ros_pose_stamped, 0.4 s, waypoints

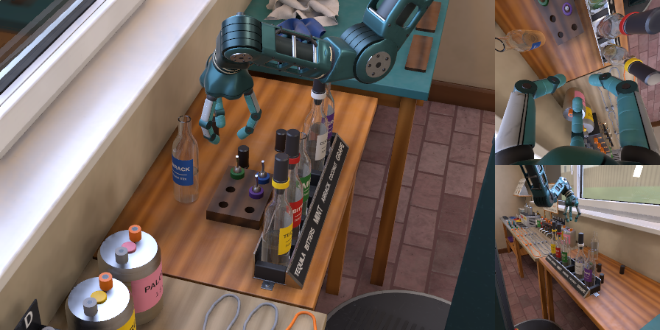R 396 290 294, 0 0 -100, -74 67 0, 43, tips 0 -30 153, 26 15 153, -26 15 153. Base. Camera -208 1405 1174, 36 -71 -60, -88 -46 3
pose: {position: {x: 0.3959, y: 0.2898, z: 0.2940}, orientation: {x: 0.406, y: -0.914, z: -0.001, w: 0.001}}
gripper: {position: 0.0434}
thumb: {thumb_x: 0.0000, thumb_y: -0.0301, thumb_z: 0.1528}
index: {index_x: 0.0257, index_y: 0.0149, index_z: 0.1526}
middle: {middle_x: -0.0262, middle_y: 0.0151, middle_z: 0.1526}
base: {forward: 0.0000, left: 0.0000, turn_left: 0.000}

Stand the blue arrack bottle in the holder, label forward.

pose: {position: {x: 0.4536, y: 0.3408, z: 0.2788}, orientation: {x: 0.172, y: -0.985, z: 0.001, w: 0.000}}
gripper: {position: 0.0431}
thumb: {thumb_x: 0.0000, thumb_y: -0.0300, thumb_z: 0.1528}
index: {index_x: 0.0256, index_y: 0.0153, index_z: 0.1525}
middle: {middle_x: -0.0257, middle_y: 0.0148, middle_z: 0.1524}
